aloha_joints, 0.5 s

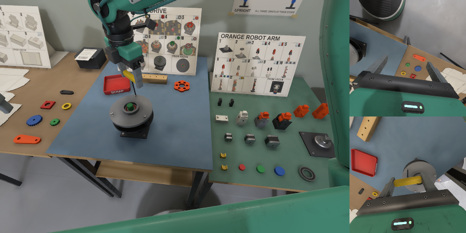R joints 131 0 -124 85 -44 67 115, 561 74 186, 3 0 -100, -79 -61 -2, 71. L joints 108 77 -79 121 108 -112 47, 421 401 236, 0 0 -100, 0 100 0, 110. Torso joints 506. Base. Camera 130 -8 492, 63 -9 -77, -14 -99 0
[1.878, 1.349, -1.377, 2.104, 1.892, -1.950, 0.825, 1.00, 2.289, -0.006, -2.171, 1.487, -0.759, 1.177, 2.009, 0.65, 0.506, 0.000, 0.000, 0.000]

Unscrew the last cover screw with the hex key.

[1.879, 1.347, -1.377, 2.103, 1.893, -1.951, 0.826, 1.00, 2.141, 0.066, -1.982, 1.466, -0.963, 1.318, 0.982, 0.56, 0.506, 0.000, 0.000, 0.000]
